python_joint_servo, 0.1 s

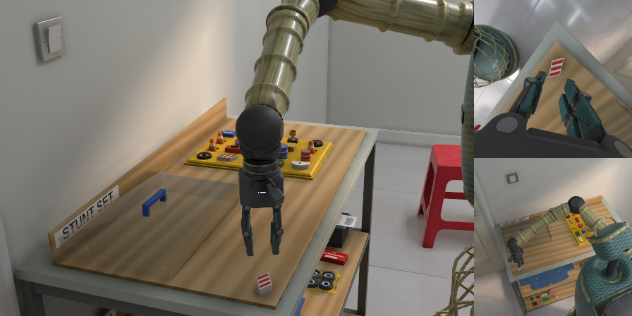R joints 107 -13 69 87 -70 -67 -16, 565 376 901, 0 0 -100, 95 32 0, 36. Torso joints 629. Camera 295 1398 1512, 27 -88 -38, -96 -28 -3
arm.servo_j([1.869, -0.227, 1.198, 1.514, -1.224, -1.167, -0.288])
arm.gripper.move(0.036)
torso.move(0.629)

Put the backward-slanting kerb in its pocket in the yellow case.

arm.servo_j([1.839, -0.271, 1.194, 1.482, -1.255, -1.158, -0.315])
